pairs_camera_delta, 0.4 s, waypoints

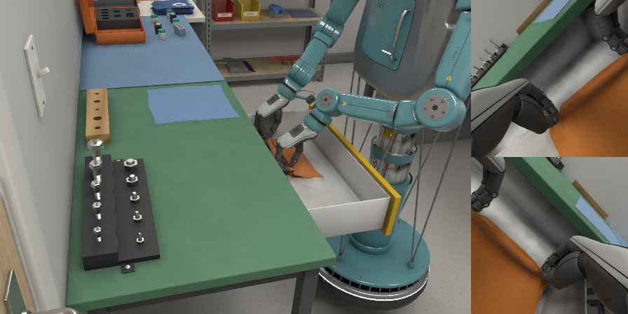R 107 -73 1453, 0 84 54, -97 14 -22, 0, tips 15 42 123, 21 55 125, 4 53 124. L 154 24 1301, 0 84 54, 97 -14 22, 0, tips 15 -40 123, 21 -54 124, 5 -56 124. Base. Camera 1430, 4 -85 -53

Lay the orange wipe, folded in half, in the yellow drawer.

R: position x=-9 y=+6 z=+2 rotation rx=-0.1 ry=+0.0 rz=+0.0 thumb thumb_x=+1 thumb_y=+8 thumb_z=-3 index index_x=-1 index_y=-7 index_z=-3 middle middle_x=+0 middle_y=-1 middle_z=+0 | L: position x=-9 y=+6 z=+0 rotation rx=-0.2 ry=-0.5 rz=+0.8 grip=-1 thumb thumb_x=+1 thumb_y=-7 thumb_z=-2 index index_x=+0 index_y=+5 index_z=-2 middle middle_x=+0 middle_y=+0 middle_z=-1 | base forward=+0 left=+1 turn_left=+0.0
